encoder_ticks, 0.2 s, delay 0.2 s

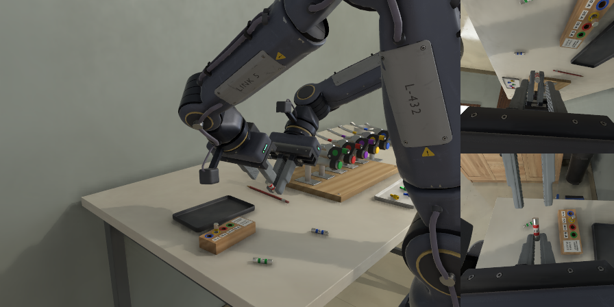R joints -32 50 0 79 33 56 84, 435 188 124, -24 66 -71, 94 34 0, 9. L joints 17 7 -5 108 30 64 -108, 417 238 166, 24 -66 -71, 94 34 0, 30. Torso joints 420. Camera -138 646 391, 83 -50 -26, -53 -85 -3
1687,2616,2047,2944,2424,2691,3007,9,2239,2123,1989,3272,2390,2774,822,30,420

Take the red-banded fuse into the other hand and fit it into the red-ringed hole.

1687,2614,2046,2946,2424,2688,3008,0,2236,2137,1994,3287,2405,2748,810,30,420
